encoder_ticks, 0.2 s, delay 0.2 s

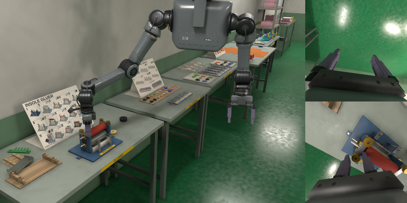R joints 19 23 24 53 -51 -76 -100, 468 -520 153, 0 -1 -100, -87 -49 1, 36. L joints -11 6 0 126 1 -95 -1, 417 279 328, 34 8 -94, 2 100 9, 94. Torso joints 712. Base. Camera 1672 204 908, -89 -26 -38, -29 96 2
2268,2309,2320,2656,1466,1188,909,36,1921,2112,2048,3485,2056,966,2041,94,712,0,0,2048

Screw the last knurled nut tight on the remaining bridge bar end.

2269,2309,2319,2656,1468,1188,911,10,1921,2112,2048,3485,2056,966,2042,94,712,0,0,2048
